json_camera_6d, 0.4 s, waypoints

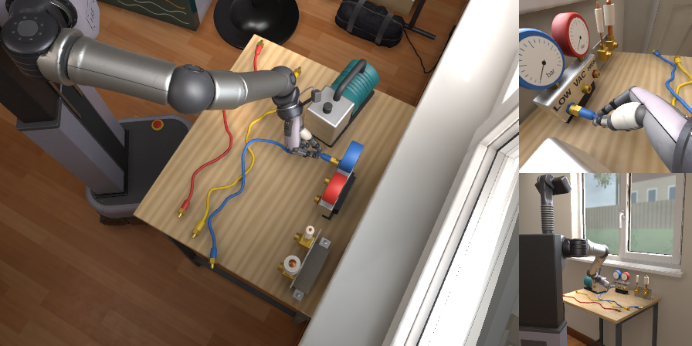R 143 -53 1125, 75 42 51, -47 88 -4, 0, tips 13 32 106, 13 48 107, 5 37 53, -8 36 47. Base. Camera 1101, -2 -34 -94
{"arm": {"position": [0.143, -0.053, 1.125], "rotation": [0.468, 0.209, -0.859, -0.469, 0.882, -0.041], "gripper": 0.000, "thumb": [0.013, 0.032, 0.106], "index": [0.013, 0.048, 0.107], "middle": [0.005, 0.037, 0.053], "ring": [-0.008, 0.036, 0.047]}, "base": [0.000, 0.000, 0.000]}

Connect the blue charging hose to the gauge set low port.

{"arm": {"position": [0.142, -0.054, 1.125], "rotation": [0.468, 0.208, -0.859, -0.468, 0.883, -0.041], "gripper": 0.020, "thumb": [0.013, 0.016, 0.104], "index": [0.012, 0.063, 0.105], "middle": [0.005, 0.036, 0.061], "ring": [-0.008, 0.034, 0.056]}, "base": [0.000, 0.000, 0.000]}
